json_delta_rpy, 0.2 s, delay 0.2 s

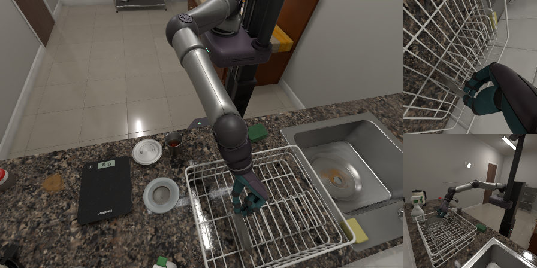R 241 738 146, 42 54 -73, -91 31 -29, 0, tips 16 41 123, 23 56 124, 7 55 124, -10 43 56, -22 42 51. Camera 405 824 679, -19 -55 -82, -97 25 6

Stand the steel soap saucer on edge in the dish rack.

{"arm": {"grip": 0.13, "thumb": {"thumb_x": -0.1, "thumb_y": -7.2, "thumb_z": 0.2}, "index": {"index_x": 0.0, "index_y": 5.9, "index_z": 0.1}, "middle": {"middle_x": 0.2, "middle_y": 6.8, "middle_z": 0.3}, "ring": {"ring_x": 0.1, "ring_y": -1.1, "ring_z": 2.1}}}
